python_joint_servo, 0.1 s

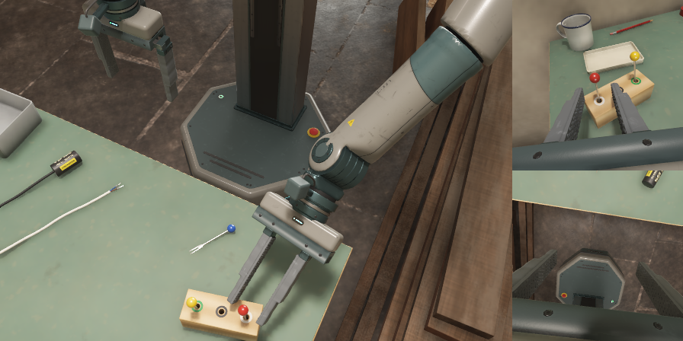R joints 94 16 -86 106 -85 94 -89, 522 15 134, 0 0 -100, 0 -100 0, 128. L joints -65 132 29 98 -7 -23 127, 798 393 76, 84 -15 -52, -17 -99 0, 44. Torso joints 673. Camera 992 500 772, -50 -25 -83, -45 89 0
right.servo_j([1.646, 0.271, -1.506, 1.853, -1.480, 1.632, -1.554])
right.gripper.move(0.128)
left.servo_j([-1.142, 2.295, 0.507, 1.713, -0.129, -0.406, 2.215])
left.gripper.move(0.044)
torso.move(0.673)

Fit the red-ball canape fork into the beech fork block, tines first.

right.servo_j([1.646, 0.271, -1.506, 1.854, -1.480, 1.632, -1.553])
left.servo_j([-1.075, 2.263, 0.463, 1.788, -0.111, -0.427, 2.188])
